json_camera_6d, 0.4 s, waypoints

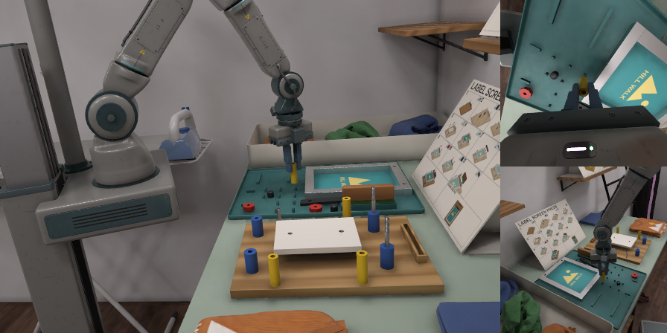R 119 0 1157, 11 94 32, 89 -23 40, 16. Base. Camera 1256, -10 -94 -32
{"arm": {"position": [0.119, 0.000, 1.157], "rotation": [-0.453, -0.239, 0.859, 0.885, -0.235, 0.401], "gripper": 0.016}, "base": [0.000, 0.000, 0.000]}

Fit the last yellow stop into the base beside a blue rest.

{"arm": {"position": [0.080, 0.016, 1.009], "rotation": [-0.452, -0.240, 0.859, 0.886, -0.233, 0.401], "gripper": 0.000}, "base": [0.000, 0.000, 0.000]}
